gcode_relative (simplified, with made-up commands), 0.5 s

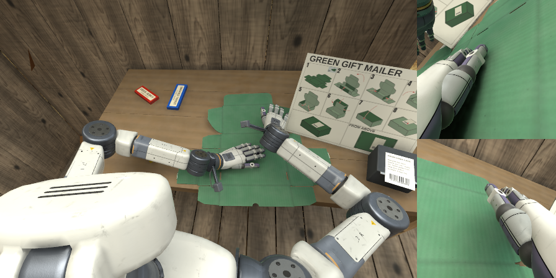R 641 -215 817, 33 16 -93, 92 -29 27, 30, tips 56 104 75, 27 143 97, 5 153 102, -17 144 97, -44 124 83. L 480 -136 754, 19 -28 -94, -49 80 -34, 30, tips 56 -104 74, 27 -144 96, 5 -154 101, -18 -145 98, -40 -123 85. Base. Camera 44 -145 1533, 58 17 -80, 15 -98 -10

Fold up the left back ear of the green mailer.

T1 G91 G1 X0.0 Y0.0 Z0.0 A0.0 B0.0 C0.0 S29.8
T1 M100 (little) 1.4 -0.1 1.5
T2 G91 G1 X0.0 Y0.0 Z0.0 A0.0 B0.0 C0.0 S15.1
T2 M100 (middle) -1.2 0.2 -0.8
